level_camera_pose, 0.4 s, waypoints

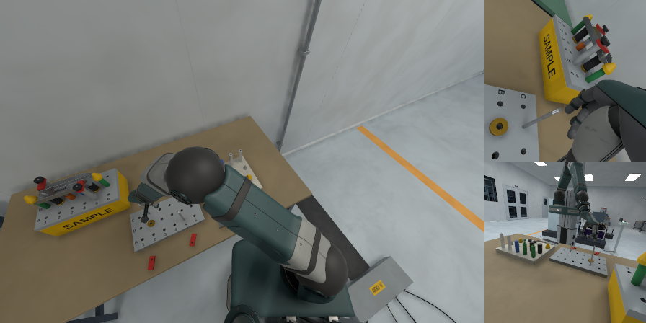R -411 727 305, 2 99 14, -97 -2 25, 57, tips 18 3 122, 18 96 124, 5 54 109. Base. Head 0 54. Camera 898, 0 81 59, 100 0 0
R397682326502599514403498525057t500500500i500500500m500500500 B500500500 E500500

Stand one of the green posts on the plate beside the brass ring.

R397682326502599514403498525096t498484501i505509500m502552516
